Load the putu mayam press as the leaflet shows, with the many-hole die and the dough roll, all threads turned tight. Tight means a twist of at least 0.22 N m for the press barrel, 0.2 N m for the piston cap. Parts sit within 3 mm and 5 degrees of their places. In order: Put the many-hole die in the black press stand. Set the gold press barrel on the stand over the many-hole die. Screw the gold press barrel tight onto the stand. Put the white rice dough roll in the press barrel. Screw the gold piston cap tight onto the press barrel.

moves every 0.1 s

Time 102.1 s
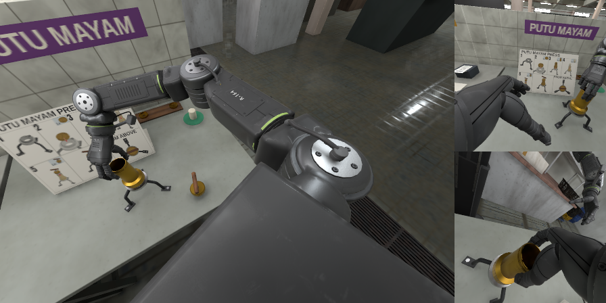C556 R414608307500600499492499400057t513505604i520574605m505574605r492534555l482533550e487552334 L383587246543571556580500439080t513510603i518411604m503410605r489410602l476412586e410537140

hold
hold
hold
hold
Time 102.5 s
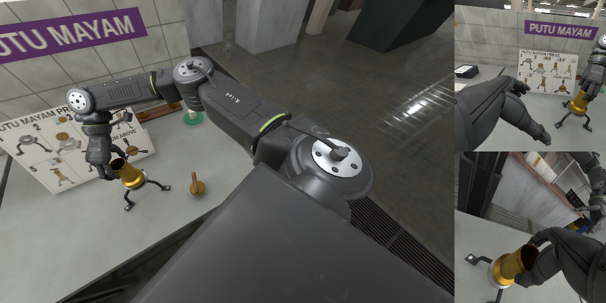C556 R414607307500600499500499400057t513505604i520574605m505574605r492534555l482533550e483552331 L383586246543571556580500439080t513510603i518411604m503410605r489410602l476412586e410537139

R501500500501501500500t500504500i500497500m500498500
R501500500500502500500t500506500i500491500m500492500
R502499500500504501500t500506500i500489500m500489500
R502499500500508501500t500501500i500495500m500495500e507496505
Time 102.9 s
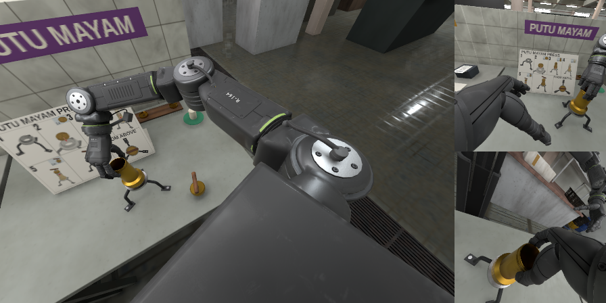C556 R414608307500600499498499400047t513507604i520567605m505566605r492534555l482533550e484552331 L383586246543571556580500439080t513510603i518411604m503410605r489410602l476412586e410537140

R502499501501527500500i499500500m500495500
R502500501501547500500t501514499i499494499m500495498r500500499l500500499e533484523 Le498501501
R502500501500564500500t502528495i498487498m500489497r500500497l500500498
R503499501499572501500t504539490i498481497m499483495l501500498e539461521
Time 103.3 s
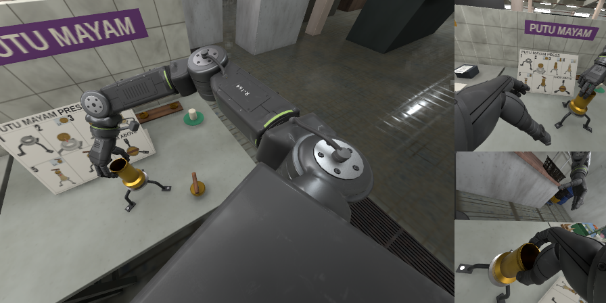C556 R413609308501600502453502412044t512510604i520567605m506566605r492534554l482533549e491549337 L383587246543571556580500439080t513510603i518411604m503410605r489410602l476412586e410538140

R503499500499571501500t504537490i498482496m499483495l501500498
R502499498498566502500i498480496m499481495r500500498l501501498e503423485
R502500497498556502500t505536489m500481494r500500498
R503499499498543502500r500500498l500500498e472417448
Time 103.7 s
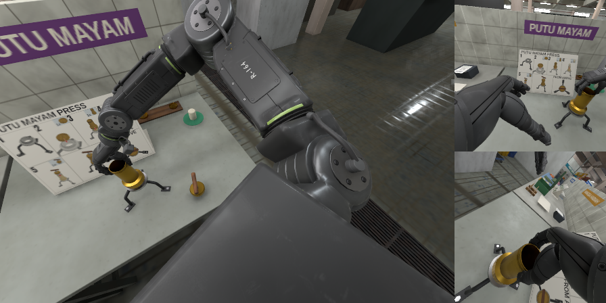C556 R413609307501600501408501462043t509509604i519565605m505565605r492534551l483534546e495529336 L383587246543571556579500439080t513510603i518411604m503410605r489410602l476412586e409538139

R504499501499532501500i499483496m500484495r500500498l500500498e474439451
R505499501499524500500t509536490i499484497r500500498
R504499500500520500500t509534491i499484497m499485496r500500498l500500498e496491491
R503499499500519500500t508532492i498485497r500501498l500501498e504508508
